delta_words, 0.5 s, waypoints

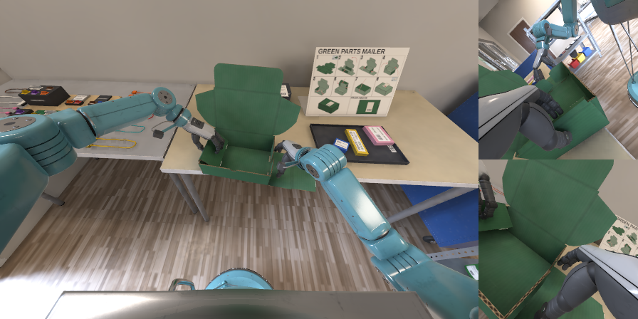R 145 467 358, -24 96 15, 8 -14 99, 92, tips 15 -7 124, 21 100 125, 4 100 125. L -110 452 402, 11 99 -1, -99 11 10, 36, tips 15 -23 124, 21 -72 125, 4 -76 125. Base. Head 0 52. Camera 1317, 0 79 62, 100 0 0

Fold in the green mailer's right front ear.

R left 1 up 52 near 2 ccw 4 tipleft 37 open 1t500499500i500500500m500501500 L away 1 tipaway 0 close 15t501498500i500502499m500501500 B500500500
